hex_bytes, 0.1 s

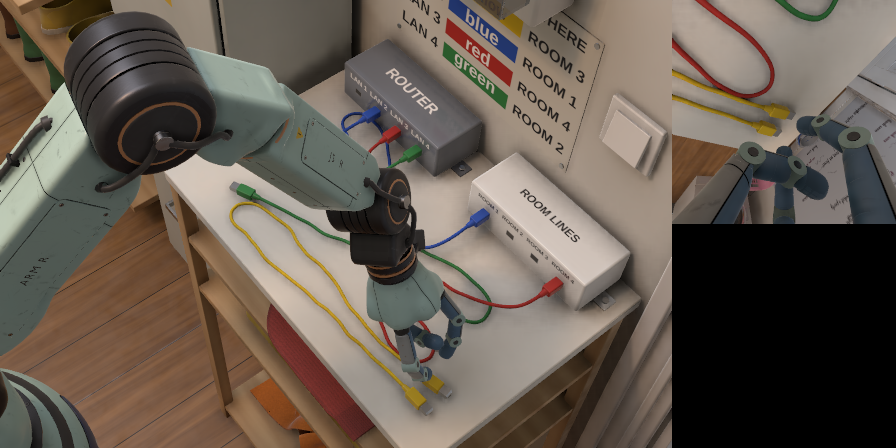R 112 1089 570, 31 91 -28, 68 -42 -61, 33, tips 0 28 102, 19 12 147, -20 12 147. Base. Camera 1149, 0 82 58, 100 0 0

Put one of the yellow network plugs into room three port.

801842865800800800C4D800800800800800800800800800800800800
